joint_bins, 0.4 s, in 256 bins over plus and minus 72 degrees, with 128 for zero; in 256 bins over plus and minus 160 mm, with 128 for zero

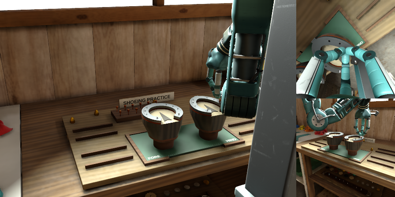R joints 38 4 125 32 -102 140, 372 -156 1042, 0 0 -100, -96 -28 0, 0, tips 0 -8 152, 7 4 152, -7 4 152. Torso joints 836. Base. Camera -417 442 1417, 85 -36 -38, -39 -92 0

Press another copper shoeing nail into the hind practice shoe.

103 138 111 114 143 143 30 128 123 129 133 130 129 123 131 129 128 128 128 128
